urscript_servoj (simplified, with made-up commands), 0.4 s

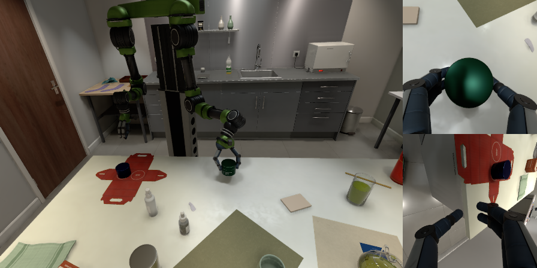R joints -24 -21 126 0 -105 1, 384 -85 997, 60 25 -76, 70 30 65, 25, tips 0 -21 145, 12 21 147, -12 21 147. L joints 64 3 95 50 -93 53, 402 593 979, 46 31 -83, 56 -83 -1, 61, tips 0 38 145, 12 -39 146, -12 -41 147. Torso joints 783. Base. Camera 1136 829 1605, -77 -39 -50, -43 90 -5
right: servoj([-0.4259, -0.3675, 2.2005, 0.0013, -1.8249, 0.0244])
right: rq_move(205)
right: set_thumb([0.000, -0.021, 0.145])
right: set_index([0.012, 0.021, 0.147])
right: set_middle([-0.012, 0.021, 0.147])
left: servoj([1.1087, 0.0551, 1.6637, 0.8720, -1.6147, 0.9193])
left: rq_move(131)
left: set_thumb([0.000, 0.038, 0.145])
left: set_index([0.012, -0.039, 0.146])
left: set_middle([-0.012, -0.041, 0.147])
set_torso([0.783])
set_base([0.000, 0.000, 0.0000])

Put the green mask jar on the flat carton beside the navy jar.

right: servoj([-0.4253, -0.3677, 2.2004, 0.0018, -1.8246, 0.0234])
right: set_index([0.012, 0.021, 0.146])
right: set_middle([-0.012, 0.021, 0.146])
left: servoj([0.8760, -0.0696, 1.8079, 0.8853, -1.6827, 0.8926])
left: rq_move(161)
left: set_thumb([0.000, 0.016, 0.140])
left: set_index([0.012, -0.020, 0.144])
left: set_middle([-0.012, -0.021, 0.144])
set_base([0.000, 0.000, 0.0001])
